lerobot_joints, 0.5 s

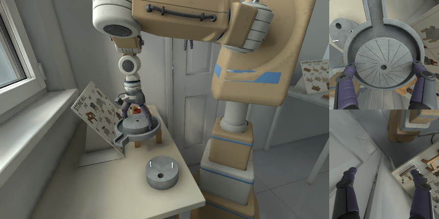R joints -26 146 48 103 -81 47 54, 351 -321 422, 0 0 -100, 0 100 0, 126, tips 0 -74 146, 0 74 147. L joints 104 42 -116 110 -71 4 -28, 367 303 163, 0 0 -100, 100 -7 0, 117, tips 0 66 147, 0 -67 147. Torso joints 576. Base. Camera 26 736 469, 40 -81 -42, -90 -43 -3
{"right_j1.pos": -26.2, "right_j2.pos": 146.2, "right_j3.pos": 47.6, "right_j4.pos": 103.5, "right_j5.pos": -80.5, "right_j6.pos": 47.4, "right_j7.pos": 54.1, "right_grip.pos": 100, "right_thumb_x.pos": 0.0, "right_thumb_y.pos": -74.4, "right_thumb_z.pos": 146.1, "right_index_x.pos": 0.0, "right_index_y.pos": 73.7, "right_index_z.pos": 146.7, "left_j1.pos": 104.1, "left_j2.pos": 42.2, "left_j3.pos": -115.7, "left_j4.pos": 109.9, "left_j5.pos": -71.3, "left_j6.pos": 3.5, "left_j7.pos": -27.9, "left_grip.pos": 92, "left_thumb_x.pos": 0.0, "left_thumb_y.pos": 66.3, "left_thumb_z.pos": 146.5, "left_index_x.pos": 0.0, "left_index_y.pos": -66.9, "left_index_z.pos": 147.1, "t1.pos": 576.2, "forward.pos": 0.0, "left.pos": 0.0, "turn_left.pos": 0.0}

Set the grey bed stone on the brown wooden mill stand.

{"right_j1.pos": -26.3, "right_j2.pos": 146.0, "right_j3.pos": 47.7, "right_j4.pos": 103.8, "right_j5.pos": -80.4, "right_j6.pos": 47.2, "right_j7.pos": 54.4, "right_grip.pos": 100, "right_thumb_x.pos": 0.0, "right_thumb_y.pos": -74.4, "right_thumb_z.pos": 146.1, "right_index_x.pos": 0.0, "right_index_y.pos": 73.6, "right_index_z.pos": 146.8, "left_j1.pos": 102.4, "left_j2.pos": 28.9, "left_j3.pos": -111.9, "left_j4.pos": 101.7, "left_j5.pos": -71.8, "left_j6.pos": 6.5, "left_j7.pos": -1.5, "left_grip.pos": 81, "left_thumb_x.pos": 0.0, "left_thumb_y.pos": 32.9, "left_thumb_z.pos": 148.5, "left_index_x.pos": 0.0, "left_index_y.pos": -14.1, "left_index_z.pos": 146.0, "t1.pos": 577.5, "forward.pos": 0.0, "left.pos": 0.1, "turn_left.pos": 0.0}
